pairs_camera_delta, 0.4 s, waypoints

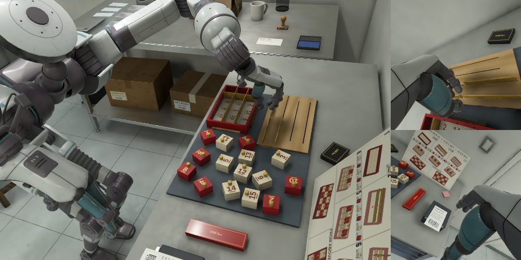R -212 157 590, 9 75 65, 93 18 -33, 119, tips 21 -14 152, 30 130 154, 6 130 155. L 249 -91 1111, 9 67 74, -98 20 -6, 14, tips 22 -41 153, 34 -75 154, 9 -75 155. Base. Camera 765, -9 -76 -65

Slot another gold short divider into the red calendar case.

R: position x=+0 y=+0 z=+0 thumb thumb_x=+0 thumb_y=+0 thumb_z=+0 | L: position x=+37 y=+59 z=-41 rotation rx=-4.4 ry=+21.5 rz=+21.1 grip=+1 thumb thumb_x=+0 thumb_y=+0 thumb_z=+0 index index_x=+0 index_y=+0 index_z=+0 middle middle_x=+0 middle_y=+0 middle_z=+0 | base forward=+0 left=+0 turn_left=+0.0
